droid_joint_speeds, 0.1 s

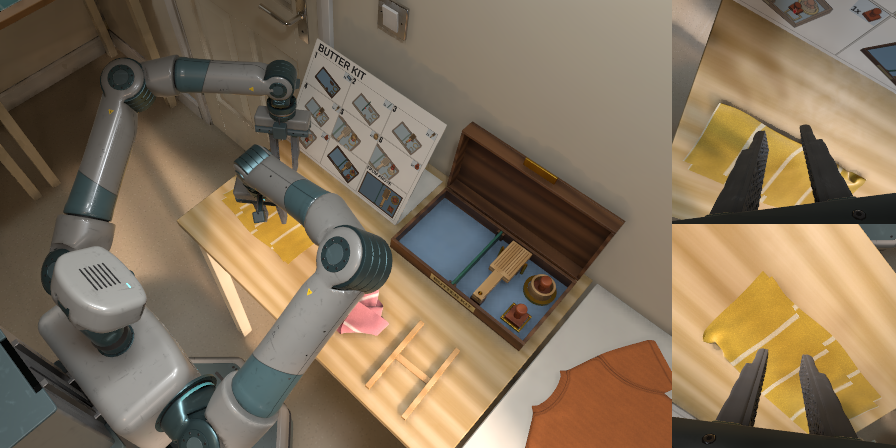R joints 129 7 -107 105 -62 66 52, 497 86 83, 13 9 -99, -60 80 -1, 35. L joints 118 32 -110 85 -57 89 -95, 625 184 83, -14 -9 -99, 60 -80 -1, 36. Torso joints 453. Base. Camera 98 -557 1259, 36 38 -85, 71 -71 -2

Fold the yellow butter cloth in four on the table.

[0.36, -0.48, -0.27, -0.03, 0.07, -0.27, 1.38, 0.72, -0.14, -0.24, 0.11, -0.07, 0.07, 0.23, -0.94, 0.72, 0.014, 0.000, 0.000, 0.00]
